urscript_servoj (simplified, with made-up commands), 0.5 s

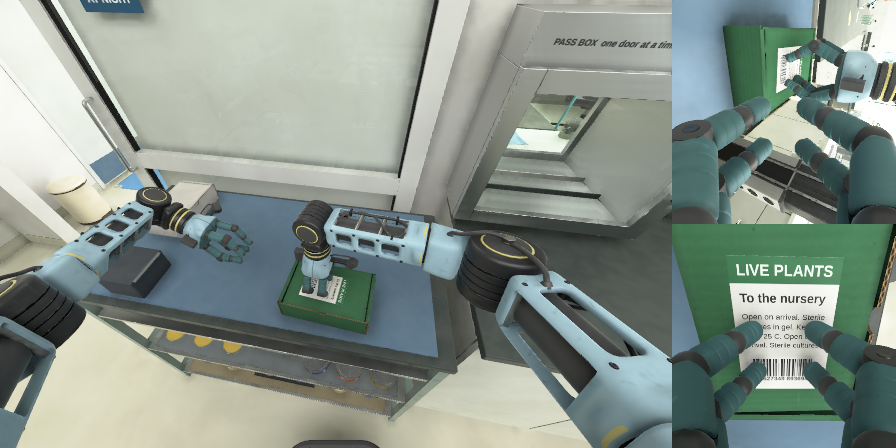R joints 73 4 -90 72 73 -84 -98, 474 41 970, 2 -1 -100, -97 24 -2, 30, tips 19 -23 132, 19 23 131, -19 23 131, -19 -22 132. L joints 61 43 -64 47 131 -96 76, 519 234 1048, -21 -86 -47, -10 -46 88, 18, tips 18 17 131, 19 -18 131, -19 -17 132, -19 17 131. Torso joints 822. Base. Head 0 45. Camera 132 1 1525, 71 0 -71, 0 -100 0
right: servoj([1.2764, 0.0755, -1.5658, 1.2536, 1.2791, -1.4633, -1.7092])
right: rq_move(187)
right: set_thumb([0.019, -0.023, 0.132])
right: set_index([0.019, 0.023, 0.131])
right: set_middle([-0.019, 0.023, 0.131])
right: set_ring([-0.019, -0.022, 0.132])
left: servoj([1.0594, 0.7464, -1.1106, 0.8290, 2.2840, -1.6710, 1.3194])
left: rq_move(214)
left: set_thumb([0.018, 0.017, 0.131])
left: set_index([0.019, -0.018, 0.131])
left: set_middle([-0.019, -0.017, 0.132])
left: set_ring([-0.019, 0.017, 0.131])
set_torso([0.822])
set_base([0.000, 0.000, 0.0000])
set_head([-0.0003, 0.7844])

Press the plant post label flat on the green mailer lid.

right: servoj([1.3512, 0.1651, -1.4862, 1.4247, 1.3488, -1.5838, -1.6553])
right: rq_move(178)
right: set_thumb([0.019, -0.025, 0.131])
right: set_index([0.019, 0.024, 0.131])
right: set_middle([-0.019, 0.025, 0.131])
right: set_ring([-0.019, -0.026, 0.132])
left: servoj([1.0645, 0.7754, -1.1001, 0.8850, 2.2899, -1.6652, 1.3561])
left: rq_move(188)
left: set_thumb([0.018, 0.023, 0.131])
left: set_index([0.019, -0.023, 0.131])
left: set_middle([-0.019, -0.023, 0.132])
left: set_ring([-0.019, 0.023, 0.131])
set_base([0.000, 0.000, -0.0003])
set_head([0.0000, 0.7827])
